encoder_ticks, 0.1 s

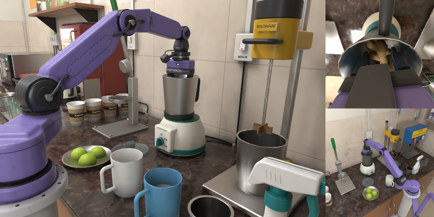R joints -8 47 51 49 0 80 -10, 528 -306 1050, 0 0 -100, -50 -87 0, 65. Camera -382 -278 1236, 96 4 -27, 4 -100 1
1960,2585,2623,2606,2051,2963,1939,65

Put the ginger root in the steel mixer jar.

1958,2587,2624,2610,2051,2957,1939,75
